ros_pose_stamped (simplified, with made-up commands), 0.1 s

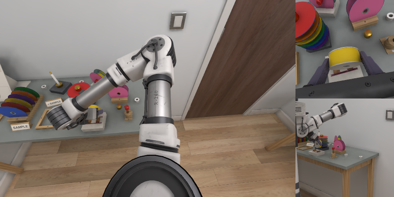R 575 309 104, 63 5 -78, 8 -100 0, 71. Base. Camera 247 7 619, 65 5 -76, 8 -100 0
pose: {position: {x: 0.5752, y: 0.3094, z: 0.1038}, orientation: {x: -0.942, y: -0.039, z: -0.333, w: 0.014}}
gripper: {position: 0.0714}
base: {forward: 0.0000, left: 0.0000, turn_left: 0.000}

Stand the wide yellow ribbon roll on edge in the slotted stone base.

pose: {position: {x: 0.5531, y: 0.3248, z: 0.0931}, orientation: {x: -0.924, y: -0.078, z: -0.373, w: 0.035}}
gripper: {position: 0.0674}
base: {forward: -0.0001, left: 0.0001, turn_left: 0.000}
